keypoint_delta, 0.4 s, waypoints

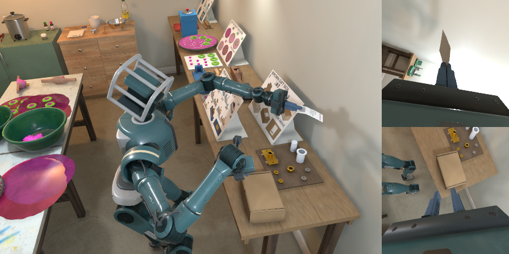R 140 811 779, 24 86 46, 97 -24 -5, 26. L 427 749 1092, 70 -5 -71, 8 -99 14, 0. Base. Camera 1156, -3 60 80, 100 6 0

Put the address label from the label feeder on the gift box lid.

R501500502499500499499500499 L500501502500504499501495500 B495479467
